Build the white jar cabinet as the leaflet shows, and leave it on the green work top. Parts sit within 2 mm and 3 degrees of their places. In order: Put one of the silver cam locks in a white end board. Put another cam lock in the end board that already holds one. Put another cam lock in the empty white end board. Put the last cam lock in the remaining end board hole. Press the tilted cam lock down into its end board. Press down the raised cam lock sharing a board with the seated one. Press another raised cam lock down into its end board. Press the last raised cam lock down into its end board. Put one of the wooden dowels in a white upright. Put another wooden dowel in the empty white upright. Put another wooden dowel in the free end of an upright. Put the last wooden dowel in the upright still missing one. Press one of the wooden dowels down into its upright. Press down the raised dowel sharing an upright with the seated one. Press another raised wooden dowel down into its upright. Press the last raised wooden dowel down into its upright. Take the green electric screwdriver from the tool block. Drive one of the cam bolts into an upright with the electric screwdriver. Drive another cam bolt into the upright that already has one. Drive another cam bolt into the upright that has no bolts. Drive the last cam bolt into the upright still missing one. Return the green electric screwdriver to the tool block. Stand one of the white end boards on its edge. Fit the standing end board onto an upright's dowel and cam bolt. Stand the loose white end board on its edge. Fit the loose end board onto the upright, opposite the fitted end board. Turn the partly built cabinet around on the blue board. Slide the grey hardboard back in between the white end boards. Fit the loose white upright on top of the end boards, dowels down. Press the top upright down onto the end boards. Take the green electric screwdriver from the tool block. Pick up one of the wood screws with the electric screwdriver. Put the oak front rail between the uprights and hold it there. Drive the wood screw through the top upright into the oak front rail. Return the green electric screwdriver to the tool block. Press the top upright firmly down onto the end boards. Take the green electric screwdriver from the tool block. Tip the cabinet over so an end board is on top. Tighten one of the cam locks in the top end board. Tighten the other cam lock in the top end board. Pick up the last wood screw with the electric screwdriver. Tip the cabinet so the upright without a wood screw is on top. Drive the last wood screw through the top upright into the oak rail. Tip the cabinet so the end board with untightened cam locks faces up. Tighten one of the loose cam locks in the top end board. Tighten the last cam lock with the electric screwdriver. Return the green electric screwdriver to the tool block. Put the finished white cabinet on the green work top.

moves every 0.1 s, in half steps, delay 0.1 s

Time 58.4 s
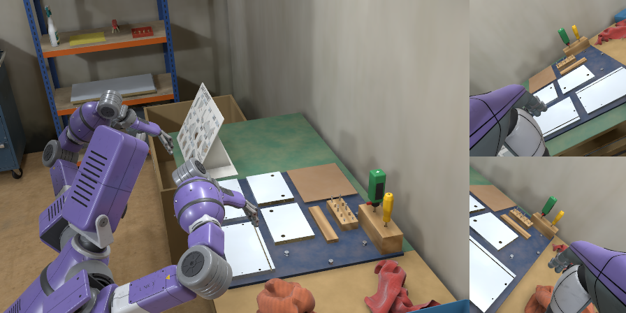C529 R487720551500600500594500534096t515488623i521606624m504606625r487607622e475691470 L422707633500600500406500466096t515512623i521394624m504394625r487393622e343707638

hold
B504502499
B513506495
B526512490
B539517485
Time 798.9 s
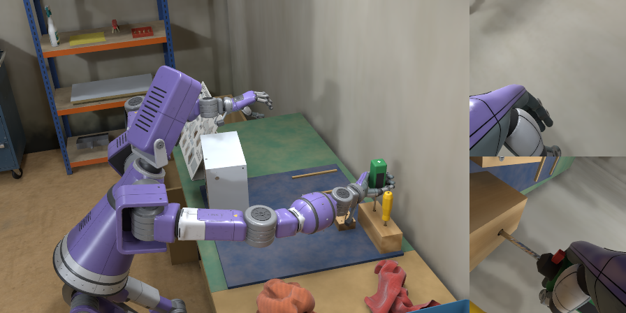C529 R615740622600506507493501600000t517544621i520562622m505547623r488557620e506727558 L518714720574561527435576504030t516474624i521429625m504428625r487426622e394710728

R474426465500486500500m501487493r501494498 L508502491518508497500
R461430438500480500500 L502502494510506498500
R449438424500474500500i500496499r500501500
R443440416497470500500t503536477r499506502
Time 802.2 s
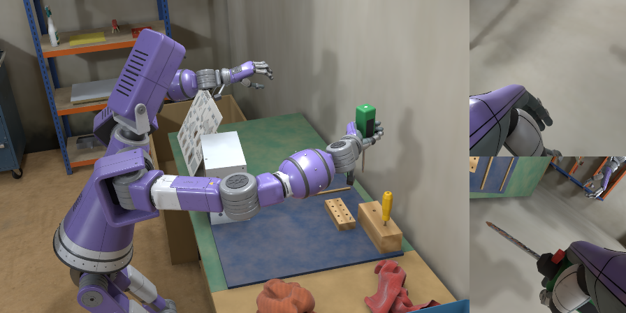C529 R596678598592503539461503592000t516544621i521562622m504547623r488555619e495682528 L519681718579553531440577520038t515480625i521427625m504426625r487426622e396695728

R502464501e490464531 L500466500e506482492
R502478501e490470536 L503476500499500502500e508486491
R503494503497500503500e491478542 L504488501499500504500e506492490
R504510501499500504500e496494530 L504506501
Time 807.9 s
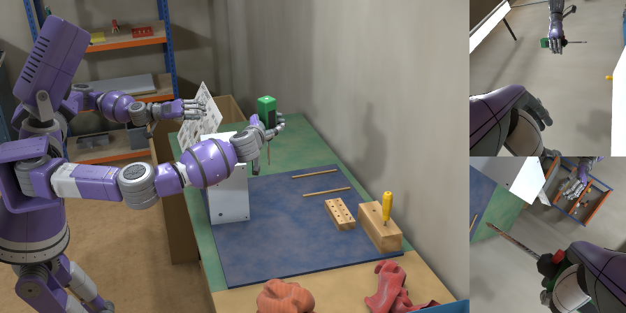C529 R526673606585507553447505585000t515544621i521562622m504547622r488555619e432673532 L457701686588533533453560565038t515480625i521427625m504426625r487426622e341693728

Rr500497499 L486570410535518495500
L486570408536518494500
L486570410536516494500
Rr500501500 L489574413535516495500
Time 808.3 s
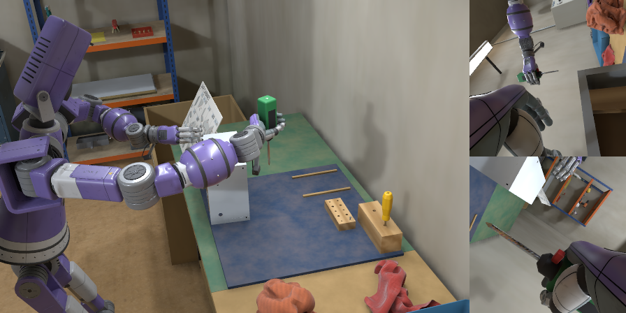C529 R526673606585507553447505585000t515544621i521562622m504547622r489554618e432674532 L455713670593522530463545582038t515480625i521427625m504426625r487426622e347704724

Rr500503501 L491576420532516496500e532546472
L496582427532516496500
Rr500498499 L500580440529514496500
L504582451524512496500
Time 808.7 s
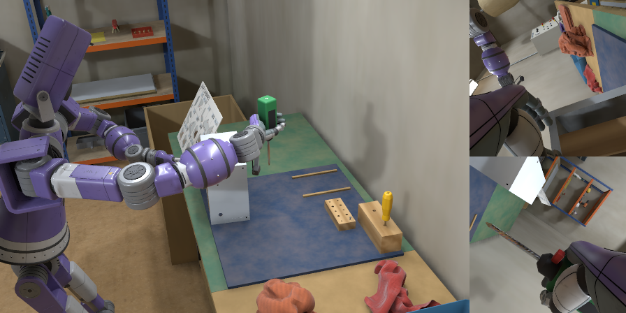C529 R526673606585507553447505585000t515544621i521562622m504547622r489555619e432674532 L453731649597510522476520595038t515480625i521427625m504426625r487426622e353715718

L506584458521510497500
L507580467520508498500e516534469
L509570474517508498500e516526474
L508548484511506499500
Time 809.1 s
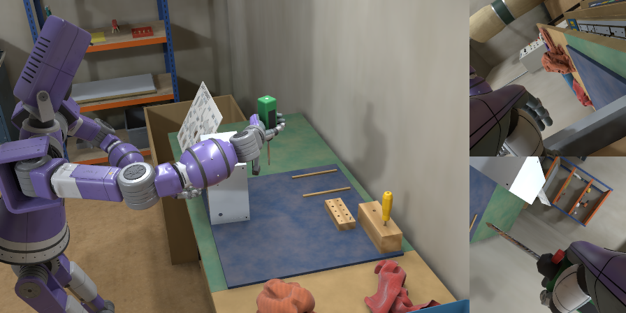C529 R526673606585507553447505585000t515544621i521562622m504547622r489553617e432674532 L455748640599504516484505599038t515480625i521427625m504426625r487426622e357724711

Ri500496499r500500501
L500504500
hold
Rr500503501
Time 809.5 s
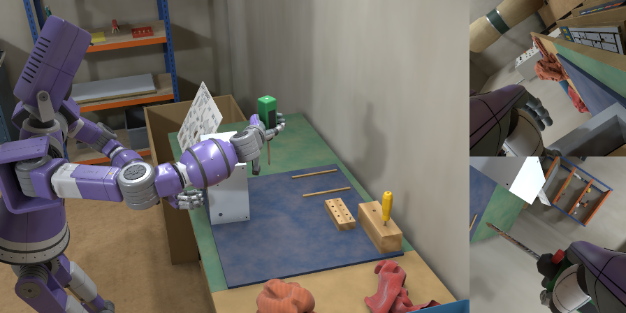C529 R526673606585507553447505585000t515543621i521562622m504547622r488553618e432674532 L456755638599503514486500599038t515480625i521427625m504426625r487426622e358727708

hold
hold
Ri500497499r500497498 L510500501
Rr500495498 L523500504
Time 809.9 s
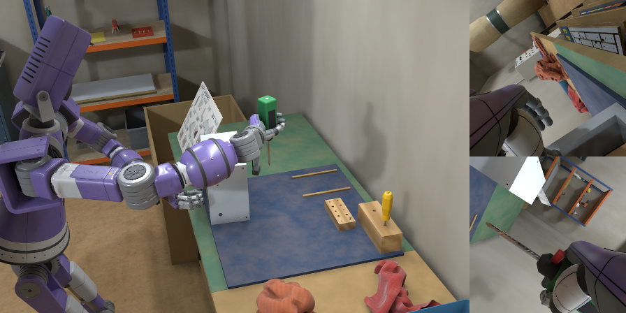C529 R526673606585507553447505585000t515543621i521562622m504547622r488556619e432674532 L456755638599503514486500599038t515480625i521427625m504426625r487426622e358727708

L533500504
L537500505
Rr500503501 L542500506
L543500507
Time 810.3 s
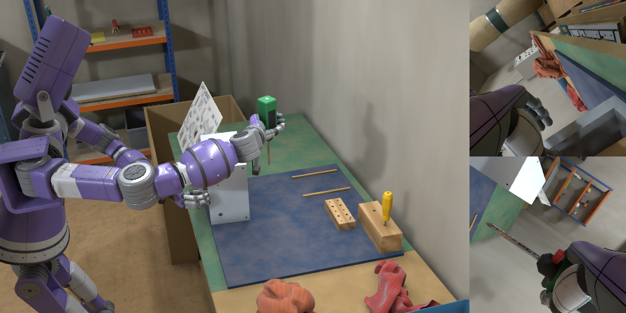C529 R526673606585507553447505585000t515544621i521561622m504547622r488552617e432674532 L462755639599503514486500599038t515480625i521427625m504426625r487426622e361727706

L537500505
Ri500498500r500497499 L529502503
L517500501
hold
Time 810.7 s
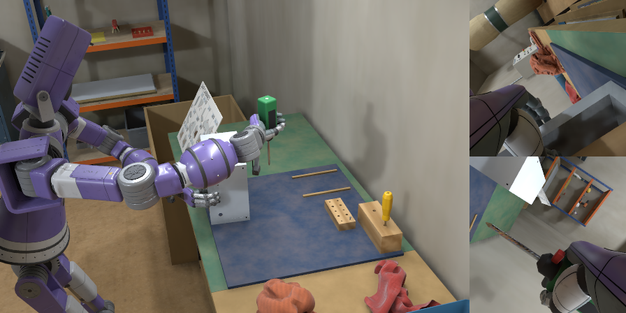C529 R526673606585507553447505585000t515544621i521561622m504547622r488555618e432674532 L470755640599503514486500599038t515480625i521427625m504426625r487426622e366728704

Rt502534480i500497499r500501501
Ri500496499m501487492r500503501 Lt500496500i500501500m500502500r500503500
Lt500494500i500504500m500505500r500505500
Lt500494500r500505500
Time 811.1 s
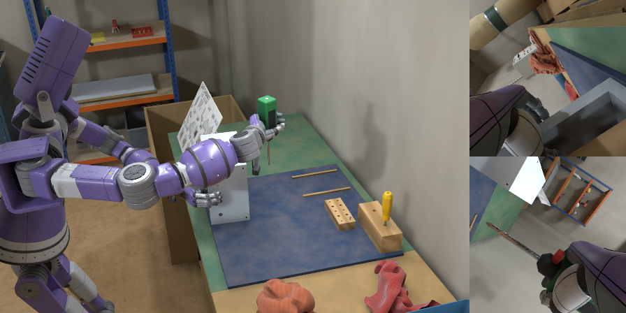C529 R526673606585507553447505585000t516544621i521561622m504546622r488555619e432674532 L471755640599503514486500599035t515478625i521427625m504427625r487427622e366728703

Ri500498500m501488494r500496499 Lt500495500i500504500m500505500r500505500
Lt500495500i500504500m500505500r500505500
Lt500495500i500504500m500505500r500505500
Ri500496499r500504501 Lt500495500i500504500m500505500r500505500
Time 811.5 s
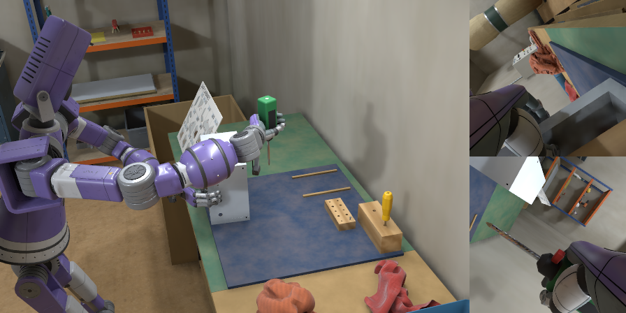C529 R526673606585507553447505585000t516543621i521562622m504546622r488552618e432674532 L471755640599503514486500599023t515472625i521433625m504434625r487434622e366728703

Rr500507502 Lt500501499i500504500m500505500r500505500
Rr500504501 Li500504500m500505500r500505500
Ri500497500r500495498 Li500504500m500505500r500506500
L500500500t500501500i500504500m500505500r500506500
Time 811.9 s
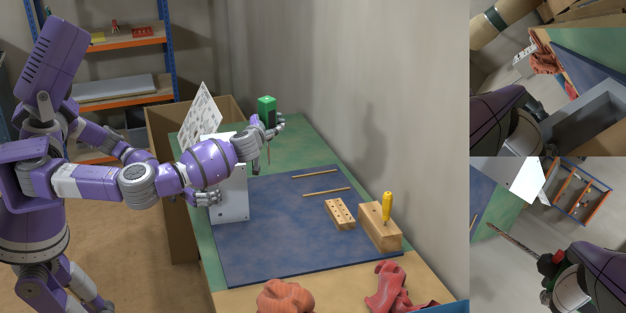C529 R526673606585507553447505585000t516543621i521562622m504546622r488557619e432674532 L471755640599503514486500599018t515472624i521438625m504440625r487440622e366728703

Li500504500m500505500r500506500
Rt501534481i500496499r500501501 Li500505500m500505500r500503500
Ri500495498r500504502 Li500505500m500499500r501500499
Li500505500m500499499
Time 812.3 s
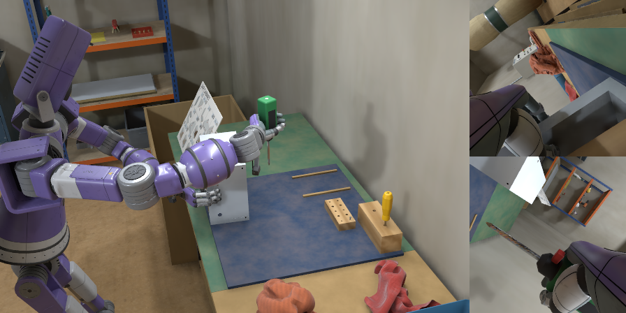C529 R526673606585507553447505585000t516543621i521562622m504546622r488553618e432674532 L470755640599503513487500599014t515473624i521443625m504444626r487444622e366728703

Li500505500
Rt501534480i500498500r500498499 Lt502482495i500509496m500507497r500502499
Ri500499500r500496498 Lt504463485i499519490m500512495r500504498
Lt507450471i498528483m501517492r500506497
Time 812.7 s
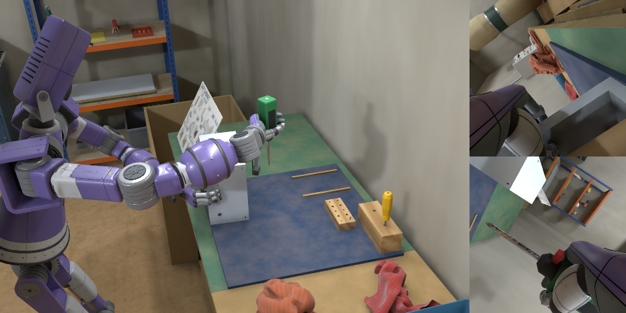C529 R526673606585507553447505585000t516543621i521561622m504546622r488555619e432674532 L470755640599503514486500599011t515471624i521445626m504445625r488444621e366728703

Ri500497500r500499500 Lr501506498
Ri500496499r500502501 Li501529484
Lm504516492
Lr501506497
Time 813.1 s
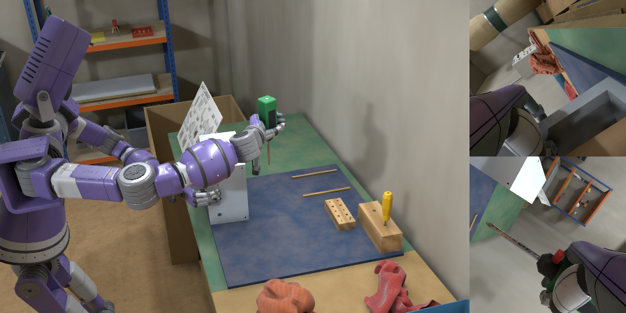C529 R526673606585507553447505585000t516543621i521562622m504546622r488553618e432674532 L470755640599503514486499599009t514469624i520445625m501445625r488445621e366728704

Ri500497500r500499499 L500498500497500500500
L501484498493500499500
Rr501497499 L501468496486498498500e502494504
L504450495478496495500e502492504
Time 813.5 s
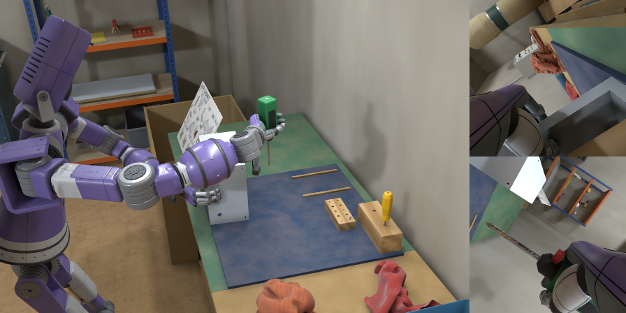C529 R526673606585507553447505585000t516543621i521562622m504546622r488554618e432674532 L471754640599504514486502599009t516469624i521446625m506445625r488444621e366728704

L502442494475498495500
Ri500496498r500502501 L504434495473498495500
L507432498471496494500
L510432498467496493500
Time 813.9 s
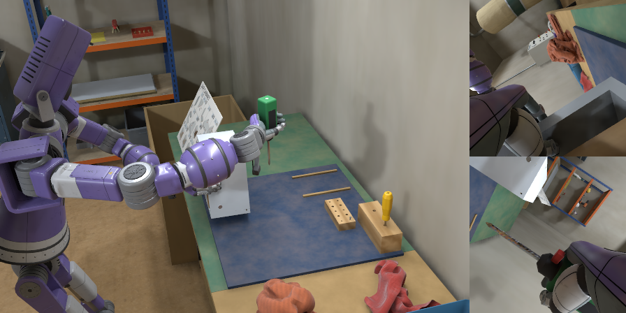C529 R526673606585507553447505585000t516543621i521561622m504546622r489553618e432673532 L472742639599504515484520597009t516469624i521446625m506445625r488445621e366727704

Ri500498500r500499499 L510436498467496493500m499517491
L510440501467496493500
L512444505467496493500
L515448507468498492500e512502492
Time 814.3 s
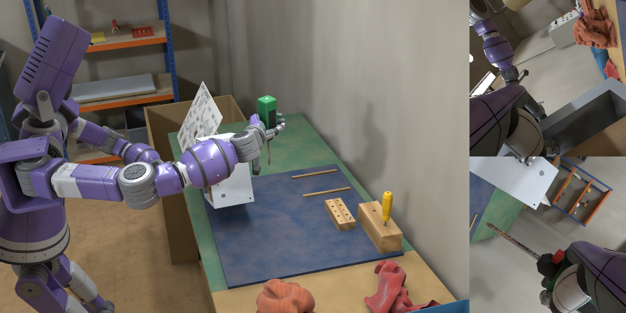C529 R526673606585507553447505585000t516543621i521562622m504546622r489554618e432673532 L474730640598503518482543589009t516470624i521446625m507445625r488445621e366728703

L516450508468498492500e515502492
L519456511468498492500e515504489
L523460514467496493500e516506484
L527464515470496493500
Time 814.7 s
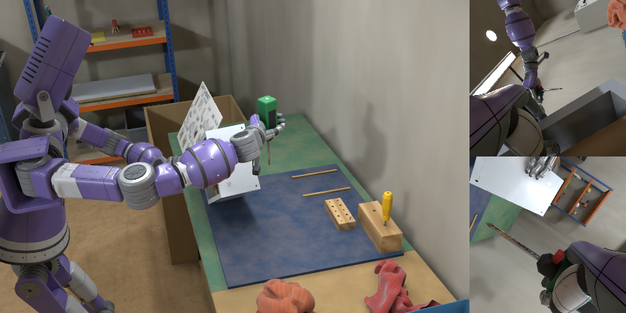C529 R526673606585507553447505585000t516543621i521562622m504546622r489553618e432674532 L477722642598502520483561578009t516470624i521446625m507446625r488445621e369729701

L528468516468498492500i498528484m498517490r500505498
L531472518468498492500
L536478519468498492500
L542480522468498492500
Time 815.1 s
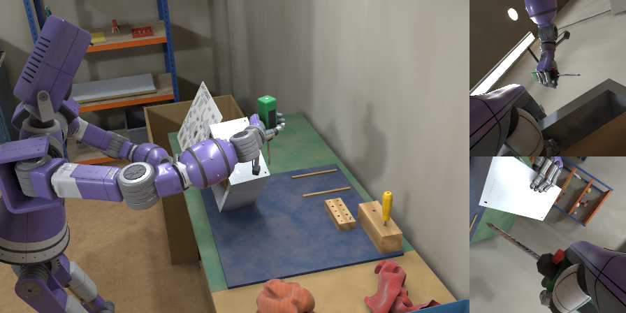C529 R526673606585507553447505585000t516543621i521562622m504546622r489553618e432674532 L484715647597502522485579559009t516469624i521445625m505446625r488446620e373730697

L543484523470498493500
L540486523471498491500
L538486524471496488500t501452471i498529483m501513493
L535486527469496487500t500451470m500509494r500501500
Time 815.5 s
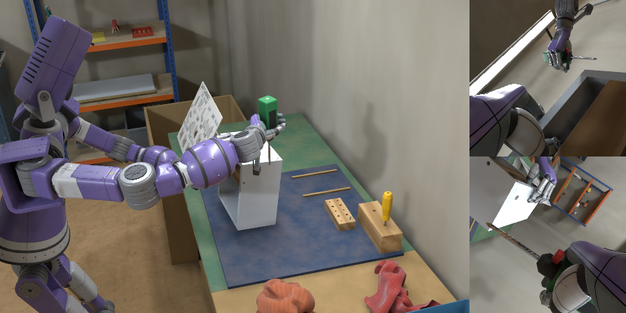C529 R527673606585507553447505585000t516543621i521562622m504546622r489553618e432674532 L494714652597502524488591539006t525470624i520445625m505452622r488450619e379731691

L533498533469494490500t497453472m501508495
L530506533469494490500
L523508529469496490500m499512493r500501500
L514506524471496488500i498527484
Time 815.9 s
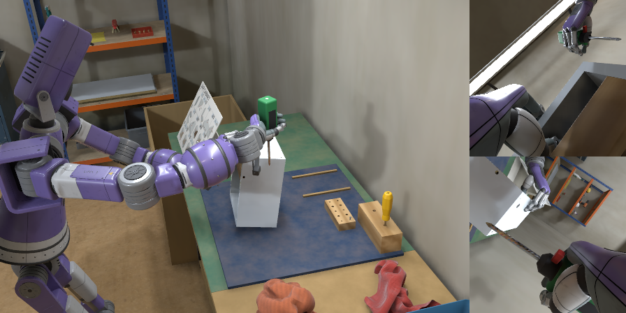C529 R526673606585508553447505585000t516543621i521562622m504546622r489553618e432674532 L501715658596501527494598518008t522471624i521447625m505449624r488450619e385730684

L506508518472496490500t503449470i498524486m500513492
L499514510480500493500i498523487r501504499
L496514507488504495500
L494520508494506498500
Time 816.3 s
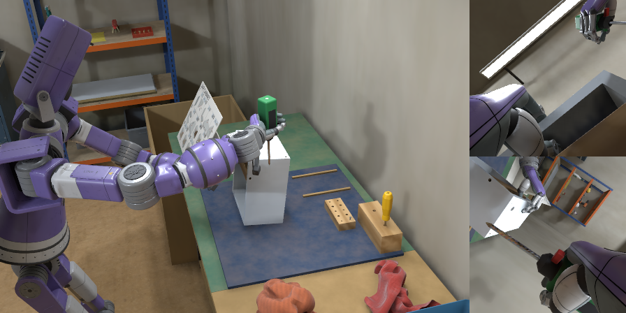C529 R526673606585507553447505585000t516543621i521562622m504546622r489553618e432674532 L502717662596500528499600502009t518472624i521448624m504448624r488447621e388731679

Rt502534480i500496499 L492524506497506500500t508449470m501515491r501507497
L496524505
hold
hold
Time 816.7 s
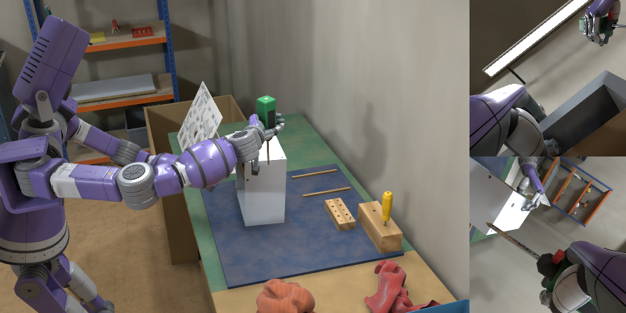C529 R526673606585507553447505585000t516543621i521562622m504546622r489553618e432674532 L500719663597499525501600501009t519471624i521448625m505447624r488447621e387731680

L504508498499502502500
Lt509449469i498523487r501507496
hold
R499498502
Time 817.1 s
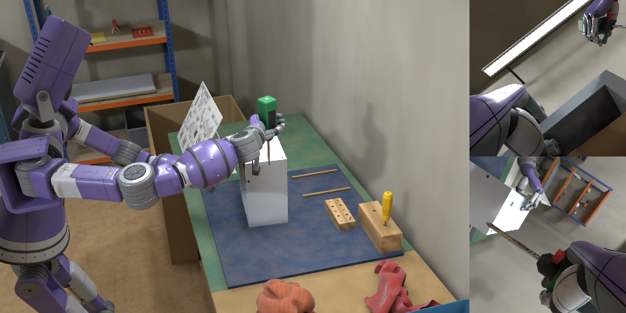C529 R526673606585507553447505585000t516543621i521561622m504546622r489553618e432674532 L501720663597499524501600501009t520472624i521448625m506448623r488447620e387731680

R493502520500498500500 L501502498
R487506547500496500500 L501498498t508455476i498519490m499513493r500505497
R480508574500492500500 Lt503482495i499507497m500505498r500502499
R474510590499492502500 Lt499500500i500499500m500499500r500499500
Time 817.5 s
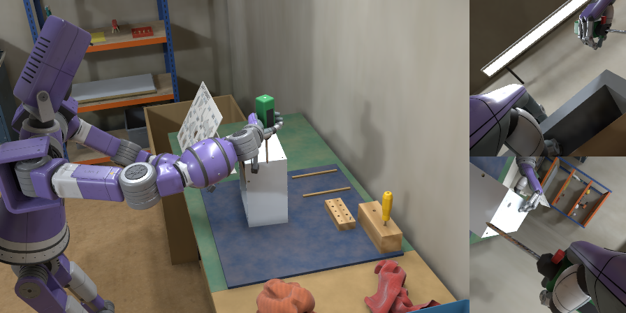C529 R524674612584507554445505583000t516543621i521561622m504546622r489553617e433674533 L501720663597499524500600501009t520472624i521448624m508448623r488448620e387731680

R472512599499490502500 L500500497t499500499i500498500r500498501
R471514601500490500500 Lt500500499i500497500m499498500r500497500
R473514598500490500500 Lt501500499i500497500m500497500r500497500
R472514599499490502500r499500501 Lt500502500i500494501m500494501r500493500
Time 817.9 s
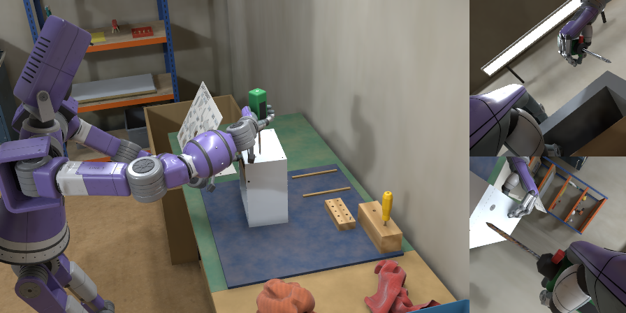C529 R519677633580507560440505579000t516543621i521561622m504546622r489553617e435676543 L501720662597500524500600500014t519475624i521446624m506446623r488445620e387731680

R477514580499492502500 Lt498505500i500487501m499487501r500488501
R483518558500494500500 Lt497507501i500485501m498485502r500488501
R490520531r500503501 Lt497503500i500488500m498488501r500488501
R495522512r500505502 L498500499t498500500
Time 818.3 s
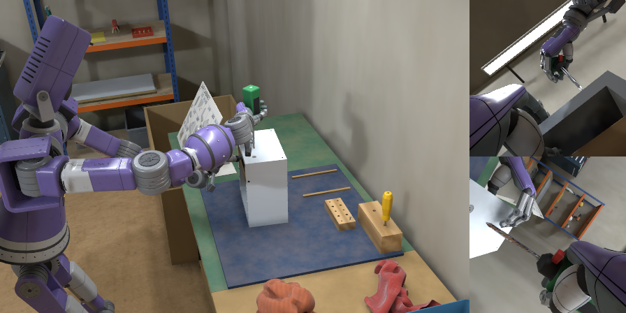C529 R514681649576507564435505576000t516543621i521561622m504546622r488554619e436678554 L501720663597500524500600500033t517481624i521432625m505432625r488433621e387731680

R499524502r500503501 L481498495
R499528502r500497499 L459498489
R498518499i500497499m501488494r501494498 L443500487t499499500
L438504484
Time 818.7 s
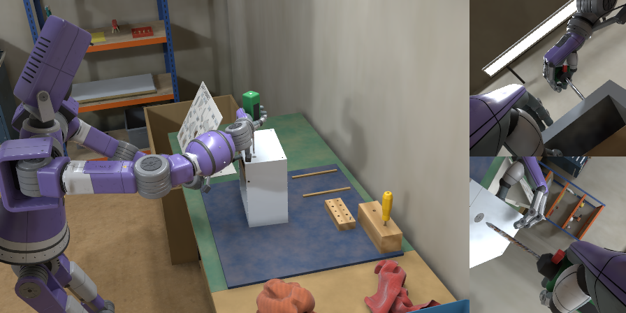C529 R514686650576507564435505576000t516543621i521561622m504546622r488556619e436681555 L495720661597500524500600500036t516480624i521428625m504428625r488428622e383733682

Rr500502501 L445524478
Rm501487493r499506502 L458546473
L476552472
Ri500498500r500499499 L487546478
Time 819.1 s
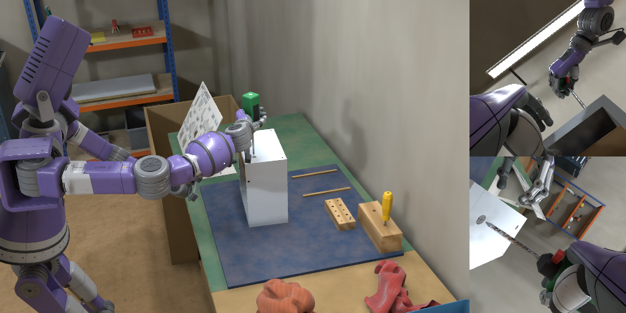C529 R514687649576507564435505576000t516543621i521561621m504547622r488556620e436682555 L486724657597500524500600500036t515479624i521428625m504428625r488427622e375738683

Rm501488493r501493497 L495526488
R499498502 L497512495
Rr500497499
Ri500496499m501488494r500502501
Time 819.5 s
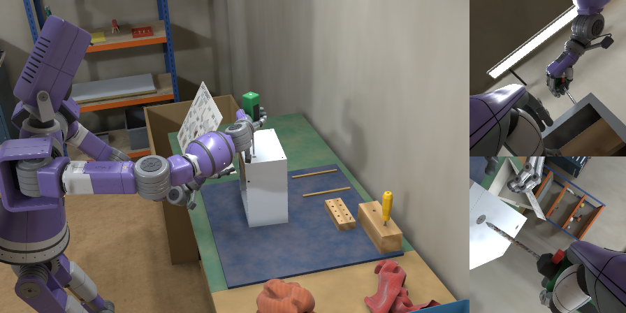C529 R514687649576507564435505576000t516543621i521562622m504546622r489552618e436682555 L484731654597500524500600500036t515479624i521428625m504428625r488427622e375739680

Rr500504502
R500502497
R499506494i500497499r500499500
R501506496
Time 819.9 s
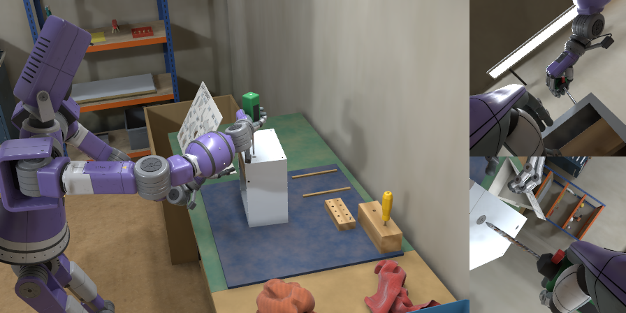C529 R514687649576507564435505576000t516543621i521561622m504546622r488556620e436682555 L484731654597500524500600500036t515479624i521428625m504428625r488427622e375739681

R500506500
R500506503i500498500r500501500
R499508502
R500510500
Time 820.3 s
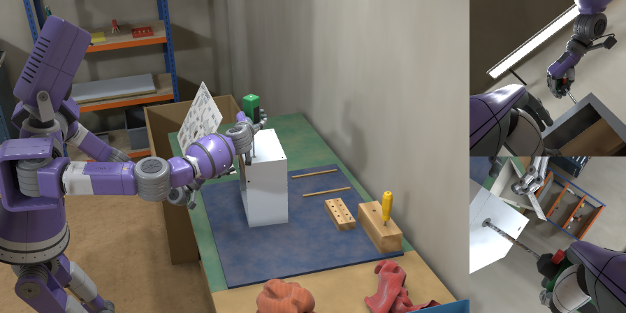C529 R514688649576507564435505576000t516543621i521561621m504546622r488555619e436683555 L484731654597500524500600500036t515479624i521428625m504428625r488427622e375739681

R500514500r500497499
R500520500
R500526500
Rr500501500
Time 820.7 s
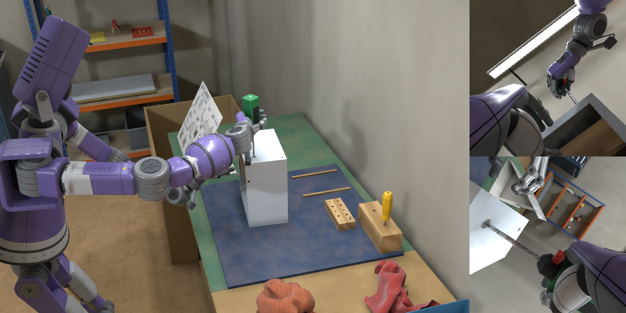C529 R514689649576507564435505576000t515543621i521562622m504547622r488554619e436683555 L484731654597500524500600500036t515479624i521428625m504428625r488427622e375739680

Rt508539474i499491497m501489494r499505502
R503522500
Rr500500501
hold
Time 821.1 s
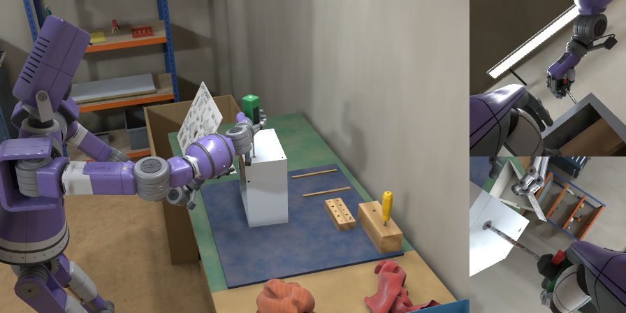C529 R514689649576508565435505576000t515544620i521559621m504547622r487558620e436683555 L484731654597500524500600500036t515479624i521428625m504428625r488427622e375739680

Rt507537475i500496499r501498500
Rr500504501
R501520498
R501514498
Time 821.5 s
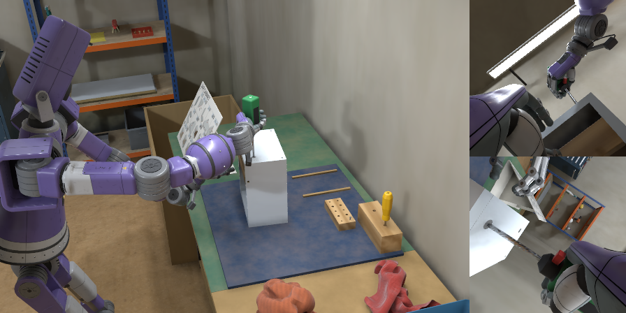C529 R514689649575508565434505575000t515545620i521558621m504548622r488558621e436683556 L484731654597500524500600500036t515479624i521428625m504428625r488427622e375739680

R501504498r500496499
R501496498r500494498
R500488500
R498482499i499495499r500504501
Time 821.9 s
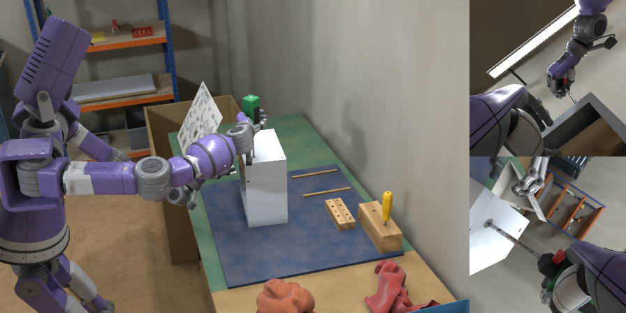C529 R514689649576508565435506575000t516545620i521559621m504547622r488556620e436683555 L484731654597500524500600500036t515479624i521428625m504428625r488427622e375740681

R498478499r499508503
R498486499m501488494r500506502
Rt505536476r500497499
Rr501493497
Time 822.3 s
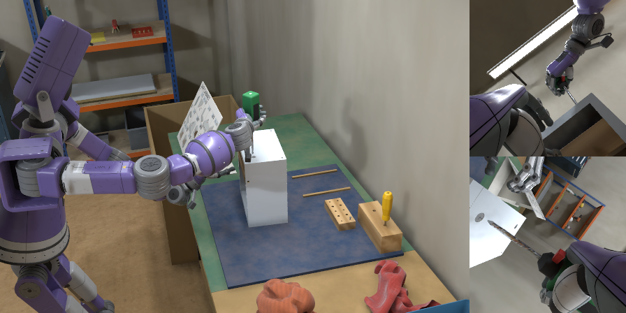C529 R514686649576507564435505576000t517545620i520559621m504547622r487562622e436681555 L484730654597500524500600500036t515479624i521428625m504428625r488427622e375739681

hold
R500498500t504536476i500494498r500501500
R499486510499502502500
R497472526499504502500
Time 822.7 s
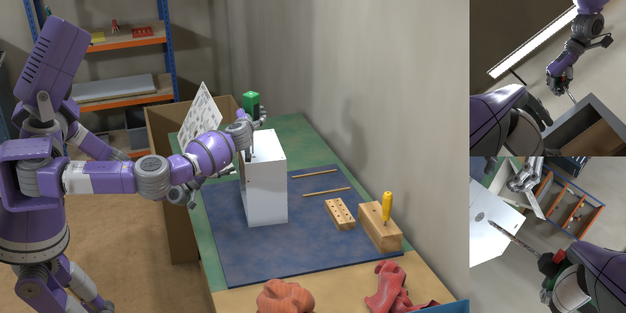C529 R514686649576507564435505576000t517545620i520559621m504547622r488556619e436681555 L484731654597500524500600500036t515479624i521428625m504428625r488427622e375739681

R493476559499510502500r500499500
R488492589499514502500r500497499
R486504608499518502500
R486506613499520502500t503536476r500501501
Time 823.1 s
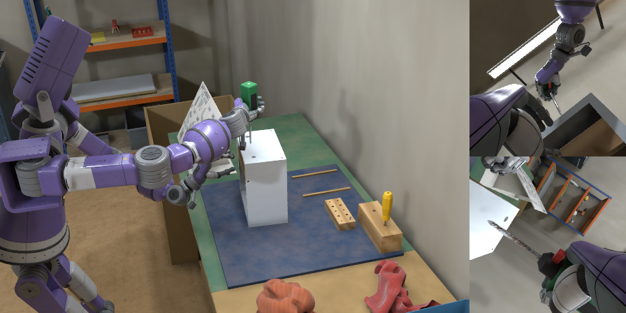C529 R513682663581508558441505581000t517545620i520559621m504547622r488556620e436678562 L484731654597500524500600500036t515479624i521428625m504428625r488427622e375739680

R488508602498518499500r500504502
R488508586498516499500
R492516556499510502500
R496522530499506502500
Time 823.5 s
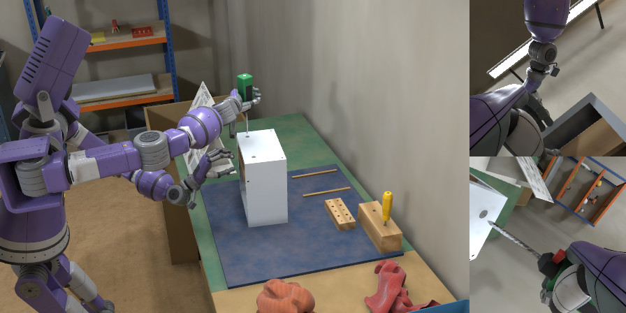C529 R510683683587507548451506587000t517545620i520559621m504547622r488560621e433676581 L484731654597500524500600500036t515479624i521428625m504428625r488427622e375739681

R501520508r500498499
hold
hold
hold
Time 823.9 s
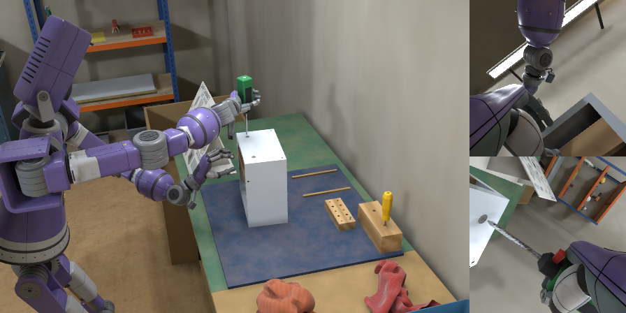C529 R510687685588508547453506588000t516545620i520559621m504547622r488558621e431677586 L484731654597500524500600500036t515479624i521428625m504428625r488427622e375739681

R500504500500500500500
R500510500
R502510501
R502508504
R500508503500500500500
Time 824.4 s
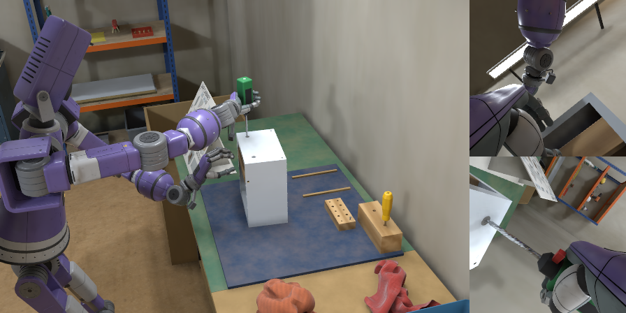C529 R510688685588507547453506588000t516545620i520559621m504547622r488558621e431679586 L484731654597500524500600500036t515479624i521428625m504428625r488427622e375739681

R500508500
R498512499t503536476
R500514500
R500518500
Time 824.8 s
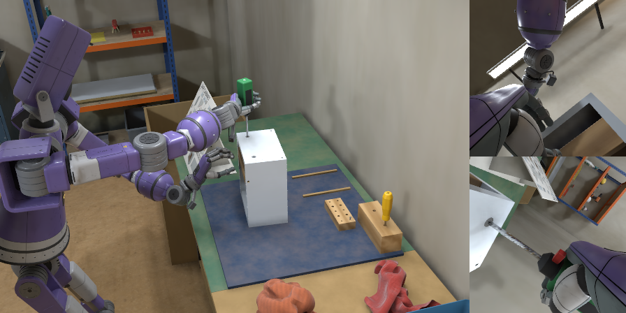C529 R510689685588507547453507588000t516545620i520558621m504547622r488558621e431680587 L484731654597500524500600500036t515479624i521428625m504428625r488427622e375739681

R500524500
hold
R502524501t507536476i500495499r500499500
hold
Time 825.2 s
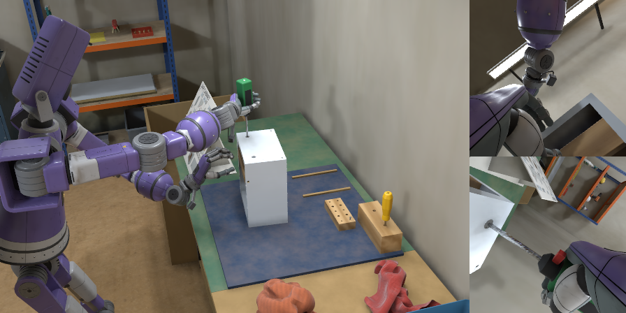C529 R510689685588508547453506588000t515545620i520558620m504547623r488558621e430680587 L483731654597500524500600500036t515479624i521428625m504428625r488427622e375739680

hold
Rr500502500
hold
hold
